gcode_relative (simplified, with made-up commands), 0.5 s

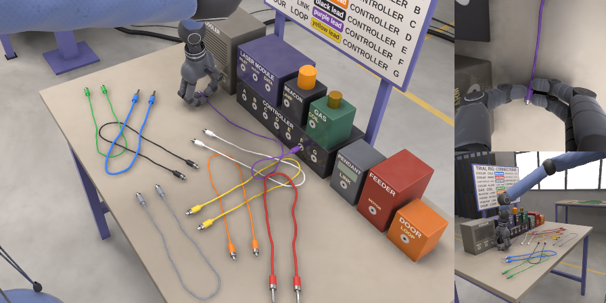R 882 -124 5, 17 6 -98, -97 16 -16, 6, tips 0 -17 159, 15 11 160, -15 12 160. Base. Camera 93 -925 874, 53 47 -70, 66 -75 0

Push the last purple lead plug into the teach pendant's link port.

G91 G1 X0.0 Y0.0 Z0.0 A0.0 B0.0 C0.0 S0.0
M100 (thumb) 0.0 3.9 -1.0
M100 (index) 0.0 -1.4 -0.9
M100 (middle) 0.0 -1.8 -0.8
